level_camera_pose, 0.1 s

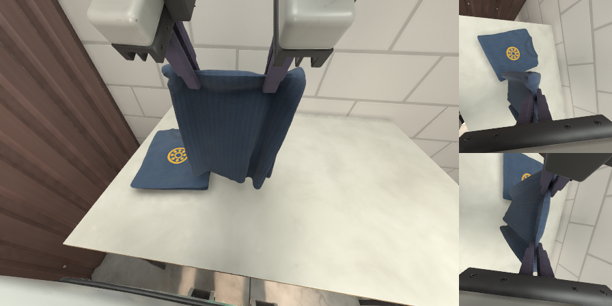R 74 109 286, 4 82 58, 5 -58 82, 8. L -69 111 308, 11 82 56, 18 -58 80, 9. Base. Head 8 46. Camera 503, 0 72 70, 100 0 0
R519527321504582558505442582008 L483528327511582556518442580009 B500500500 E500500

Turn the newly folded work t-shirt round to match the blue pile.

R519527321505582557505442582004 L483528327511582556518443580004 B500500451
